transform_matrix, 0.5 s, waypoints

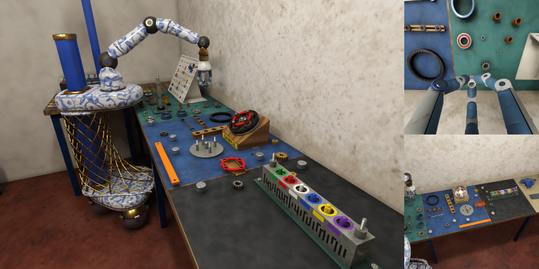R 639 2 171, -1 0 -100, 17 99 0, 11, tips 0 -13 147, 12 7 147, -11 7 146. Base. Camera 613 -1512 509, 0 91 -41, 100 -2 -4
matrix: -0.986 0.166 -0.007 0.639 0.166 0.986 0.005 0.002 0.008 0.003 -1.000 0.171; gripper: 0.011; thumb: 0.000 -0.013 0.147; index: 0.012 0.007 0.147; middle: -0.011 0.007 0.146
base: 0.000 0.000 0.000

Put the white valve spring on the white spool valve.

matrix: -0.986 0.167 -0.005 0.629 0.167 0.986 0.001 -0.054 0.005 0.000 -1.000 0.120; gripper: 0.000; thumb: 0.000 -0.007 0.143; index: 0.004 0.002 0.142; middle: -0.003 0.003 0.143
